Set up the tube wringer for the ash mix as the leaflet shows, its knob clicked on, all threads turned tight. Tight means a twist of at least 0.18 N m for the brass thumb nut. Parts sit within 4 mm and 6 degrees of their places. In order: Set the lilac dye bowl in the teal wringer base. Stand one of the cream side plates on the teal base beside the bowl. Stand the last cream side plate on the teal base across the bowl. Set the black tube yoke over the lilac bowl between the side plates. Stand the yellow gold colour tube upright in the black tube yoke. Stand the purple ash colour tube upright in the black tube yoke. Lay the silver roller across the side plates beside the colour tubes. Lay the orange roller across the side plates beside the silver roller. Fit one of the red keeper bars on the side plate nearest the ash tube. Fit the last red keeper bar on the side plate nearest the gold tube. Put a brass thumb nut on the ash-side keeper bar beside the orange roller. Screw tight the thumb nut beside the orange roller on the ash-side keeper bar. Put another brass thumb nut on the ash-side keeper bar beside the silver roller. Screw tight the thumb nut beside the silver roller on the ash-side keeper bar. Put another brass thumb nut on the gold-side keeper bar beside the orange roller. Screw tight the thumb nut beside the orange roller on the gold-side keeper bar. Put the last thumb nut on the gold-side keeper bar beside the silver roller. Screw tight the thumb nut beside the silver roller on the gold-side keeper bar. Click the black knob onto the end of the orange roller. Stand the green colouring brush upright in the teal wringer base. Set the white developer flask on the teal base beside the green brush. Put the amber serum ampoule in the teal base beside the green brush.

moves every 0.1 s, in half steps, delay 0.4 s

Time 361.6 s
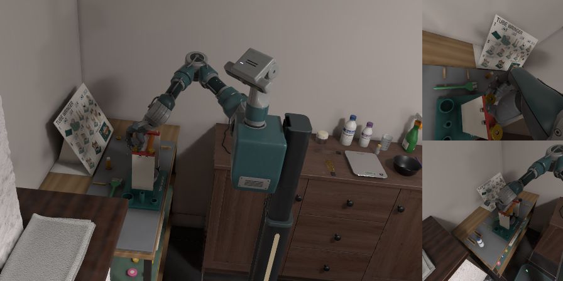C531 R449731605500600499421500562016t513531623i525561625m504563625r490542556l478542551e502663663

hold
R503498496500508500500t510533485i496482492r500501499
R503498496500516500500
R501498497500516500500
R501498497500512500500
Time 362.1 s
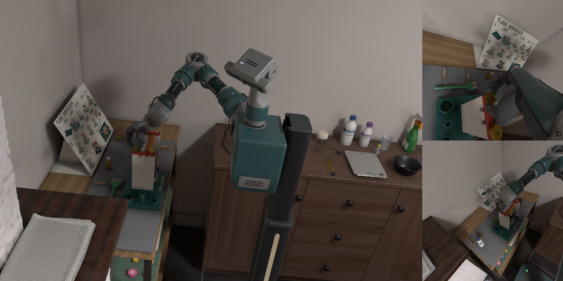C531 R449731605500600499421500561016t513531623i525561625m504563625r490542556l478542551e503663663

R504498498
hold
hold
hold
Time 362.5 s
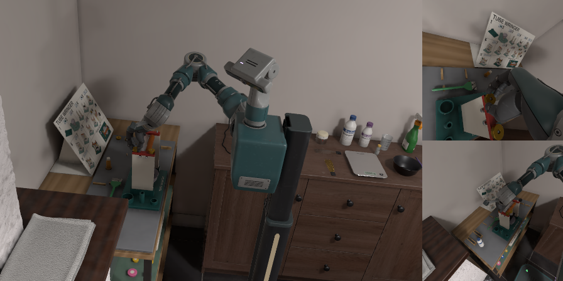C531 R449731605500600499425500566016t513531623i524561625m504563625r490543556l478542551e501663662

Rt506518494i498490497m501491496
Rt499500500i500499500m500499500
Rt500499500i500501500m500501500
Rt500499500i500501500m499501500
Rt501499500i500502500m500502500
Rt501498500i500502500
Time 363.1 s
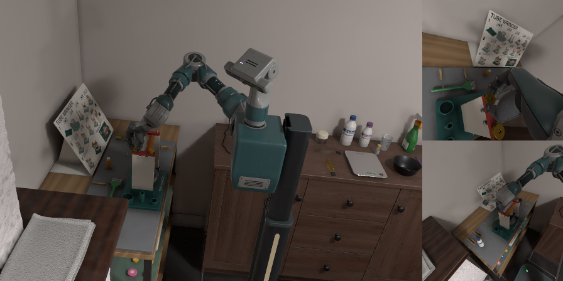C531 R449731605500600499427500568017t513531624i524561625m505564625r490543556l478542551e501663662

Rt502493500i499507499m501506499r500498504l501498502
Rt502494500i499508499m501507499l500499503
Ri499506500m501505500r500498507l501498505
Ri500502500m501500500l500499504
R501494497r500500502
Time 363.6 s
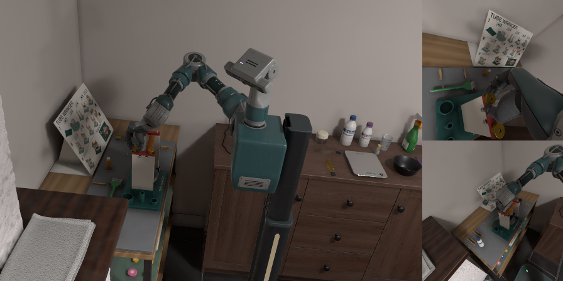C531 R449731605500600499427500568024t513528624i525565626m505567626r490543556l478542551e501663661

R501486497t501500501i500499500r500500502l500500502
R501476497r500500502
R502472499l500500502
R504476498r500500502
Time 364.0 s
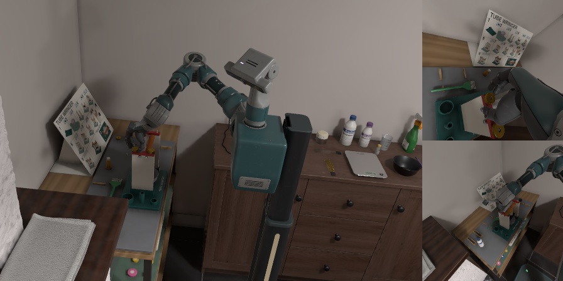C531 R449731605500600499427501569034t514523624i524572625m506572625r490540563l478540556e501663661

hold
R503496496
Rl501499501
R501498497
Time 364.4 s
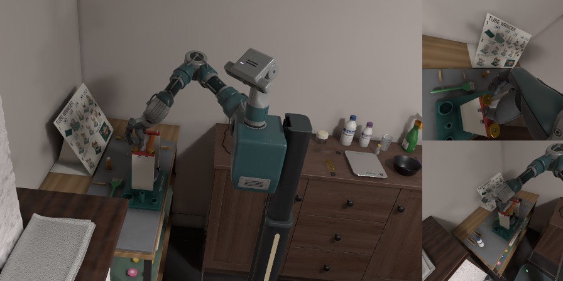C531 R449727605500600499427500568034t515523625i524571625m506571625r490541565l478540558e501661662

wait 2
R504494498500486500500
R507488496500470500500e529498521
R513488498501454502500e545504536
R517492498501442502500e559512546
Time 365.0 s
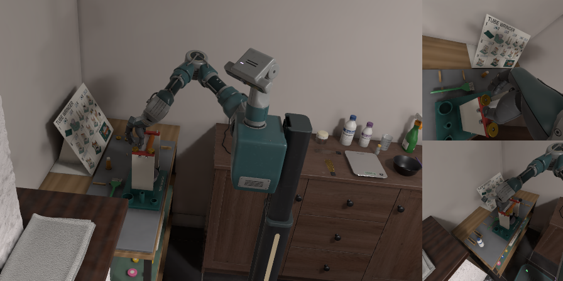C531 R449726605500600499427501568034t515523625i524571625m506571625r490540566l479539560e502661662

R522496500500432500500
R524498499500428500500
R526498498500426500500
R530498496500428500500
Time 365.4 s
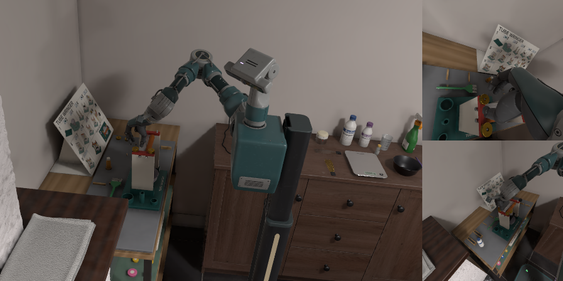C531 R450724605499600500413500549034t515523625i524571625m506571625r490540566l479539560e507661666

R534500496498430501500
R537500497498434501500
R533500499500442500500
R529498499500450500500
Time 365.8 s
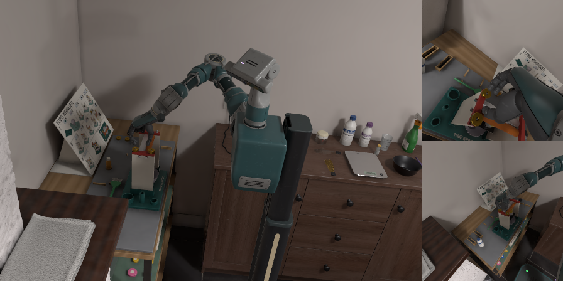C531 R455724605500600500400500499034t515523625i524571625m506571625r490540566l479539560e521667675

R523500497500462500500
R519500497500472500500
R513500498500484500500
hold
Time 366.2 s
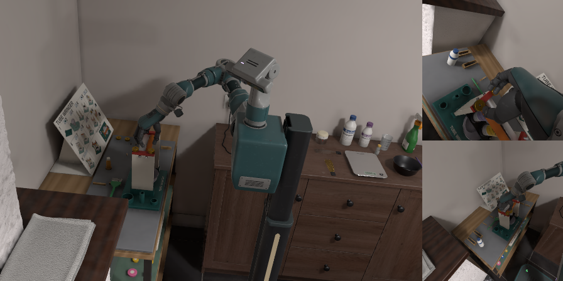C531 R462724605499600499410499456034t515523625i524571625m506571625r490540566l479539560e534673681

hold
hold
R503516496e502496499
R504532498
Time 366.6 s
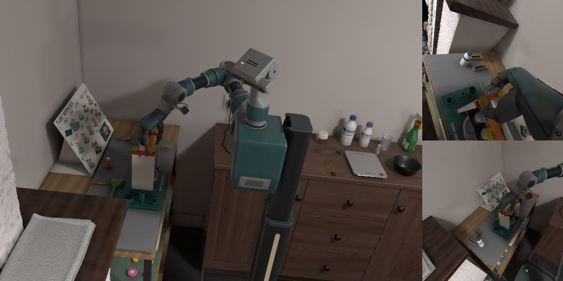C531 R465724605499600499419498441034t515523625i524571625m506571625r490540566l479539560e538676682

R504536498
R504532500
R502518499
hold
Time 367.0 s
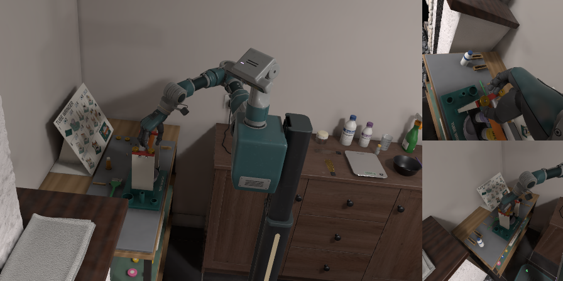C531 R465726605499600499419499441034t515523625i524571625m506571625r490540566l479539560e539675682

R501500497501500502500
hold
hold
R503498496t500504499i500498500m500498500
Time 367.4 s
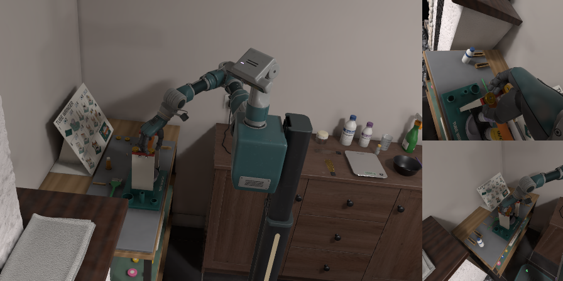C531 R465731606499600499419499441034t515523625i524571625m506571625r490540566l479539560e539676682

R503498496500502500500t500506499i500496500m500496500
Rt500505500m500496500
R503498496500502500500i500496500m500496500
R503498496500504500500t500503500i500496500m500496500
R502500499500508500500t500504500i500496500m500496500
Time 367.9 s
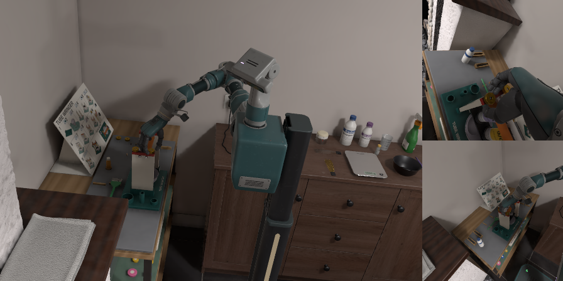C531 R465731606498600499419498441030t515525624i524570625m506570625r490540566l479539560e539676682

R502500499500510500500i500496500m500501500
R504500498500510500500t500499500i500496500m500501500
R503500496500512500500t501512497i499495499m500493498r500500499l500500499
R503500496500514500500t502523492i498491497m500487496r500500497l500500497
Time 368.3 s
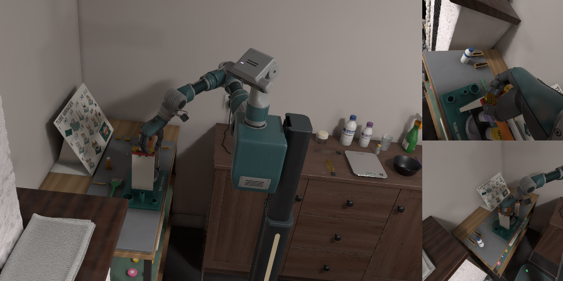C531 R465731605499600499418498443021t515529624i524565625m506566625r490540566l479539560e539676682

R503500496500514500500m500489496l501500497
R501500497503514501500t504525491i498490496m499488495r500500497
R501498497502514499500t504524491r500500497l501501497
R501498497500514500500t505527489i498488496m499486494
